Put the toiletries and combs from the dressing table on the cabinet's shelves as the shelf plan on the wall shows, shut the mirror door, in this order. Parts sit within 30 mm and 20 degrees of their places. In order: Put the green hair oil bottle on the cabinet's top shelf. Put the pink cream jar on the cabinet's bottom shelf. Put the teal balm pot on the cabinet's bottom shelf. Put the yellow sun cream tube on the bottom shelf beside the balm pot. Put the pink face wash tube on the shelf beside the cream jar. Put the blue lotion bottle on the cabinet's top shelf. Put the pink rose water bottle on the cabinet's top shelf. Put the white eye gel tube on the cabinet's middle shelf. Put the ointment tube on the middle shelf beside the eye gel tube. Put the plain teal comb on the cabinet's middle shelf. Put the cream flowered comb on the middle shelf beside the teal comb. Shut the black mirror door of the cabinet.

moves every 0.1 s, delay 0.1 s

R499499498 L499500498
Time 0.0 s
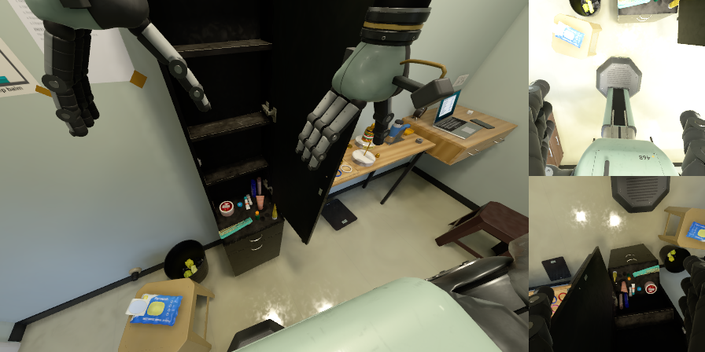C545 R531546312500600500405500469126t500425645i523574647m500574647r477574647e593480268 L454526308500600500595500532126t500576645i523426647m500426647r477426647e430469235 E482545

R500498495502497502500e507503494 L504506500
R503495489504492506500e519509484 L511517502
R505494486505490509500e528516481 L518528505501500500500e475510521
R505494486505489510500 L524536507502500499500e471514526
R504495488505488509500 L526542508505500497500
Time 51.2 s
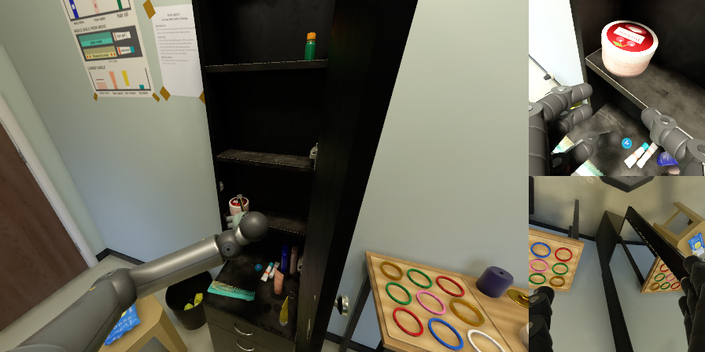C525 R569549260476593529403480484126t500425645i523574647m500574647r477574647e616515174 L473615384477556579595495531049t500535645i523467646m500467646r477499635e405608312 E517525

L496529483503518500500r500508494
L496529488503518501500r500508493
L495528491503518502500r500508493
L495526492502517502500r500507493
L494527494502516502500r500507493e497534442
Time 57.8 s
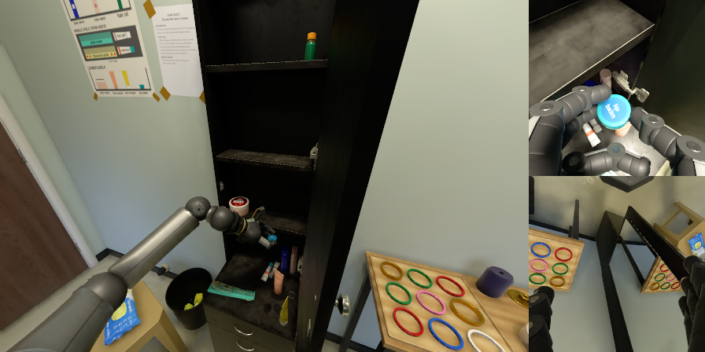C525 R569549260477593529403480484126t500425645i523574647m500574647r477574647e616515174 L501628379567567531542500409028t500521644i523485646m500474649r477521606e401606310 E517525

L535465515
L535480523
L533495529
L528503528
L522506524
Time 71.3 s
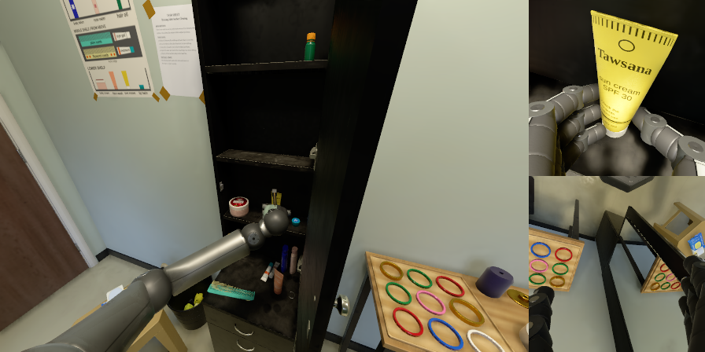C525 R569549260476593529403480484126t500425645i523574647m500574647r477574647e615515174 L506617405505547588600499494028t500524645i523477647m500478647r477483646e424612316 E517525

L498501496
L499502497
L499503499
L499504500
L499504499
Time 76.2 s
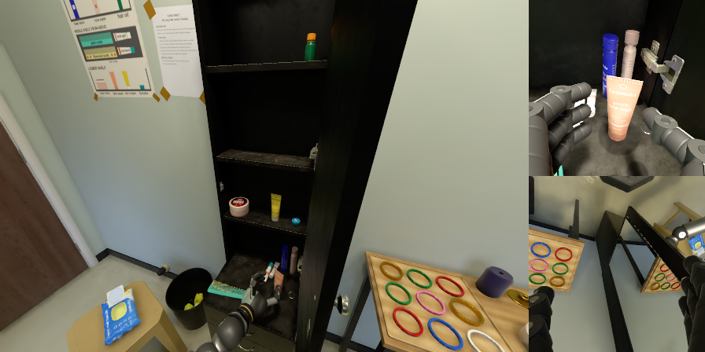C525 R569549260476593529403480484126t500425645i523574647m500574647r477574647e616515174 L500677364552528581584500446051t500535645i523466647m500466647r477467647e402639262 E517525

hold
L505512508r500499500
L511525515500501499500t500504500i500496500m500496500r500496500
L514530518e526507515
L512528517m500497500e525505515
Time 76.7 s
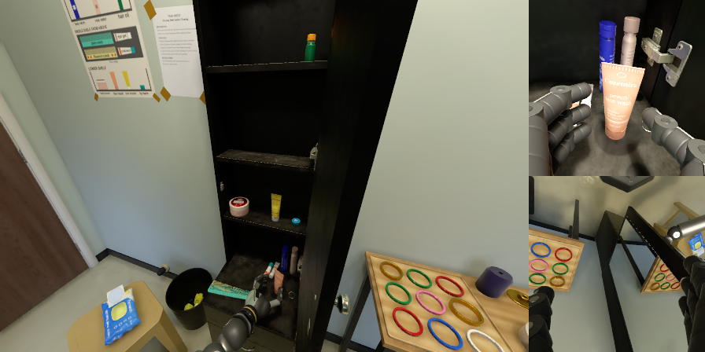C525 R569549260477593529403480484126t500425645i523574647m500574647r477574647e616515175 L503684367552527581584500445052t500536645i523465647m500465647r477466647e408641265 E517525

L510523514r500498500
L507518510
L504509505
hold
hold
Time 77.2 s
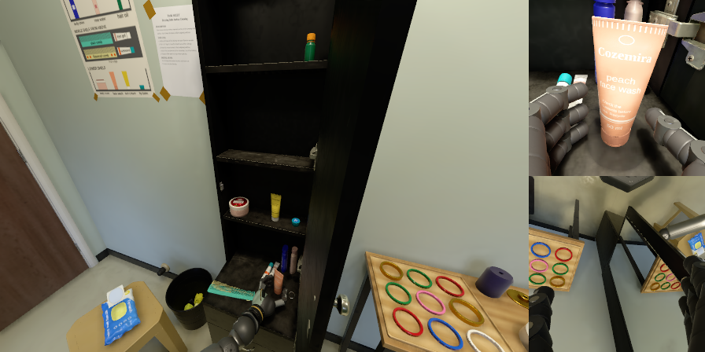C525 R569549260476593529403480484126t500425645i523574647m500574647r477574647e616515174 L508695373553527581584500445058t500539645i523462647m500463647r477463646e419643270 E517525

L499499500
Lt500498500i500502500m500502500r500502500
Lt500495500i500506500m500505500r500505500
Lt500491500i500509500m500509500r500509500
Lt500489500i500511500m500511500r500511500
Lt500488500i500512500m500512500r500512500
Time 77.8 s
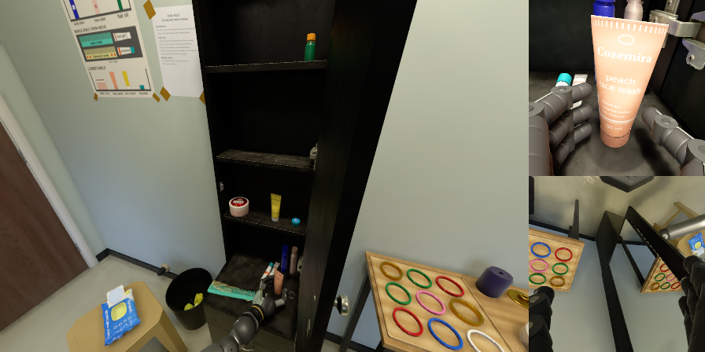C525 R569549260476593529403480484126t500425645i523574647m500574647r477574647e616515174 L508695374553527580584500445047t500534645i523468647m500468647r477468647e419643270 E517525

Li500508500m500508500r500508500
Lt500496499i500503499m500502500r500502500
Lt500494498i500504498m500502499r500501499
Lt500491497i500506498m500504499r500502499
Lm500504498
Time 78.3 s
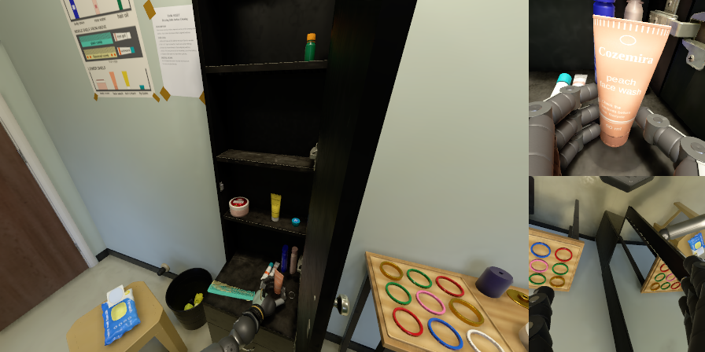C525 R569549260476593529403480484126t500425645i523574647m500574647r477574647e616515174 L508695374553527580584500445033t500527645i523474647m500475647r477477646e419643270 E517525

Lt500490497i500508498m500506498r500504499
hold
Lm500506499
L499497499
L499486500
L499472500
L497459500500498500500
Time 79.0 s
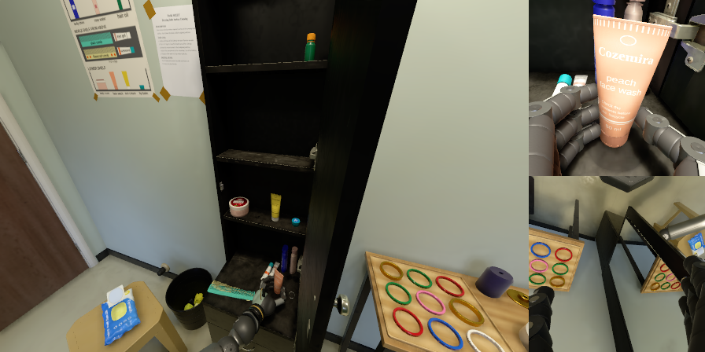C525 R569549260476593529403480484126t500425645i523574647m500574647r477574647e616515174 L508693374553527580584500445032t500526645i523475647m500476646r477477646e418643269 E517525

L494451499500495500500e485496498
L490448501500493500500e487496499
L486447504500492500500e489497499
L483449505501490500500e494498499
L482449506501489500500e498499500
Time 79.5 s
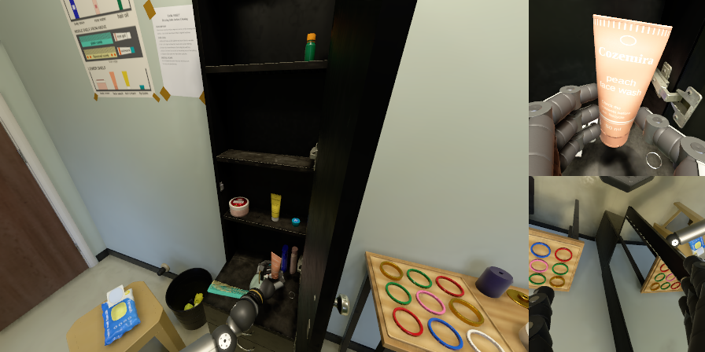C525 R569549260476593529403480484126t500425645i523574647m500574647r477574647e616515174 L504668375545528585588500453032t500526645i523475647m500476646r477477646e410641269 E517525

L481449506500489499500e503500502
L482449506500489499500e507502504
L482450506500489500500e513503507
L482449507500489500500e518503512
L482449511501489500500e522501518
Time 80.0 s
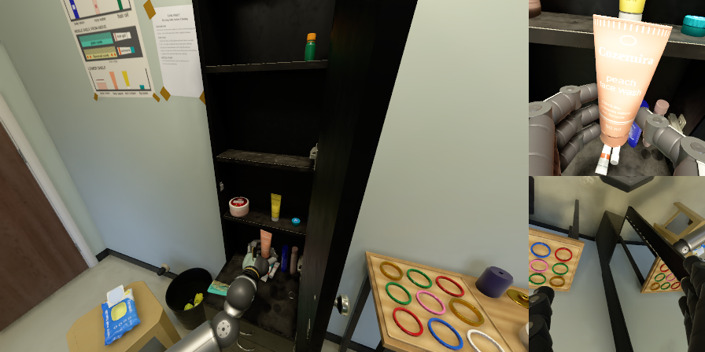C525 R569549260476593529403480484126t500425645i523574647m500574647r477574647e616515174 L494641378527528592596500472032t500526645i523475647m500476646r477477646e412641270 E517525

L483452515501490500500e526499523
L485455522500491500500e527495529
L488461529500492500500e525491534
L494474538500495500500
L499487543500497500500
